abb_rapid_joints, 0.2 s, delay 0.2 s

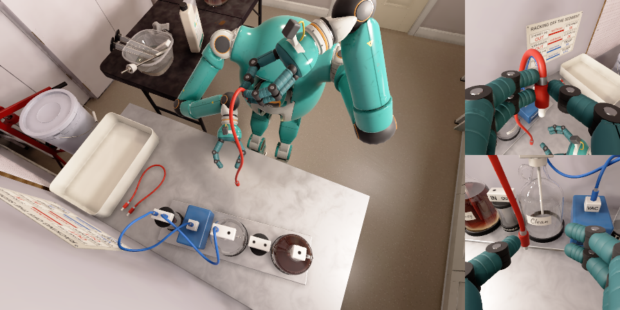R joints 53 37 -40 140 8 -91 146, 480 -55 227, 88 28 -39, 30 -95 -2, 45, tips 0 -31 146, 12 30 147, -12 31 147. L joints 108 43 -13 103 71 -98 124, 449 28 628, 68 -63 -37, -68 -74 0, 8, tips 0 13 145, 12 -11 146, -12 -13 147. Torso joints 470. Base. Camera 746 148 1006, -35 -24 -90, -37 92 -10
T_ROB_R: MoveAbsJ [52.6,36.7,-39.6,139.6,8.3,-91.2,145.5], vmax, fine, tool0;
T_ROB_R: g_MoveTo 44.6;
T_ROB_R: Set_thumb [0.0,-31.2,145.7];
T_ROB_R: Set_index [11.5,30.4,146.7];
T_ROB_R: Set_middle [-11.5,30.5,146.6];
T_ROB_L: MoveAbsJ [108.4,42.8,-12.8,103.1,71.4,-97.8,124.5], vmax, fine, tool0;
T_ROB_L: g_MoveTo 8.1;
T_ROB_L: Set_thumb [0.0,13.1,145.3];
T_ROB_L: Set_index [11.5,-11.2,146.5];
T_ROB_L: Set_middle [-11.5,-13.0,146.8];
Set_torso [469.9];
Set_base [0.0,0.0,0.0];

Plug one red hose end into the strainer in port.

T_ROB_R: MoveAbsJ [44.2,22.7,-50.6,135.8,-24.9,-90.7,149.0], vmax, fine, tool0;
T_ROB_R: Set_index [11.5,30.5,146.7];
T_ROB_R: Set_middle [-11.5,30.9,146.5];
T_ROB_L: MoveAbsJ [108.3,42.8,-12.9,103.0,71.3,-97.8,124.5], vmax, fine, tool0;
T_ROB_L: g_MoveTo 0.0;
T_ROB_L: Set_thumb [0.0,-8.0,135.0];
T_ROB_L: Set_index [11.5,4.1,139.8];
T_ROB_L: Set_middle [-11.5,4.2,139.9];
